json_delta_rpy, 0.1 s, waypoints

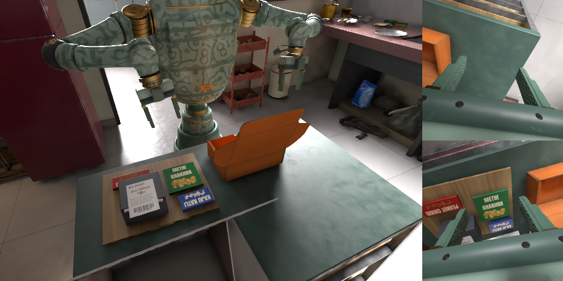R 417 -253 998, 20 13 -97, -1 99 13, 80. L 395 272 996, 21 -12 -97, -1 99 -13, 80. Base. Camera 1083 -364 1412, -73 30 -61, 39 92 -2

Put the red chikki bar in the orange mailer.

{"right": {"position": {"x": 0.4, "y": -0.7, "z": -0.1}, "rotation": {"roll": 0.1, "pitch": 0.0, "yaw": 0.0}}, "left": {"position": {"x": 0.7, "y": -1.1, "z": 0.1}, "rotation": {"roll": 0.1, "pitch": -0.8, "yaw": 0.0}}, "base": {"forward": 22.4, "left": -82.5, "turn_left": 0.0}}
